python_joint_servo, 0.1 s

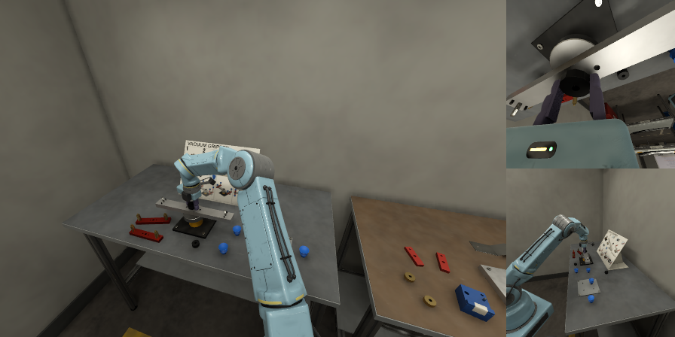R joints 29 49 41 76 -55 79 -116, 661 -74 114, -1 1 -100, -95 -31 1, 40. Torso joints 501. Base. Camera 10 129 664, 68 -54 -50, -62 -79 0
arm.servo_j([0.505, 0.861, 0.716, 1.326, -0.957, 1.381, -2.023])
arm.gripper.move(0.040)
torso.move(0.501)
base.move(0.000, 0.000, 0.000)

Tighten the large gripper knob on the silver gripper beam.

arm.servo_j([0.449, 0.832, 0.626, 1.334, -0.874, 1.349, -1.614])
arm.gripper.move(0.001)
